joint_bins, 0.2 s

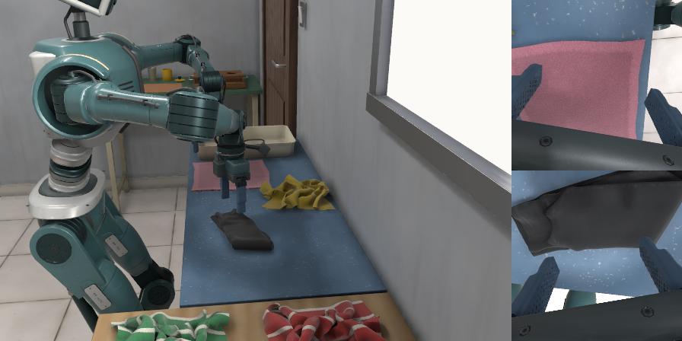R joints 92 41 -110 118 -97 73 -123, 376 -144 895, 0 0 -100, 36 -93 0, 85. L joints 92 48 -104 128 83 -79 -28, 341 159 932, 1 -1 -100, -95 32 -1, 109. Torso joints 416. Base. Camera 314 -1292 1428, 10 93 -37, 99 -11 -2

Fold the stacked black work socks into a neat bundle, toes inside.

131 155 127 129 130 129 107 219 128 129 128 128 128 129 99 253 128 128 128 128
